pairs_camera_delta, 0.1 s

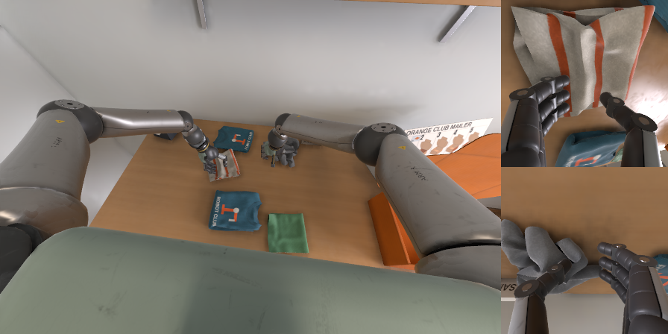R 114 -70 881, 4 19 98, -100 -2 4, 39, tips 0 -28 145, 23 27 147, 0 29 147, -23 29 147. L -160 -3 852, 30 54 78, 94 -28 -17, 43, tips 0 32 145, 23 -30 147, 0 -29 147, -23 -29 147. Base. Head 7 57. Camera 1572, 0 -54 -84

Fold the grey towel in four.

R: position x=+0 y=+2 z=+12 rotation rx=+0.2 ry=+0.0 rz=-0.1 grip=-2 thumb thumb_x=+0 thumb_y=+2 thumb_z=+0 index index_x=+0 index_y=-1 index_z=+0 middle middle_x=+0 middle_y=-2 middle_z=+0 ring ring_x=+0 ring_y=-2 ring_z=+0 | L: position x=-5 y=+1 z=+0 rotation rx=-0.1 ry=+0.4 rz=+0.6 grip=-1 thumb thumb_x=+0 thumb_y=+0 thumb_z=+0 index index_x=+0 index_y=+0 index_z=+0 middle middle_x=+0 middle_y=+0 middle_z=+0 ring ring_x=+0 ring_y=+0 ring_z=+0 | base forward=+0 left=+0 turn_left=+0.0 | head pan=+0.1 tilt=+0.0
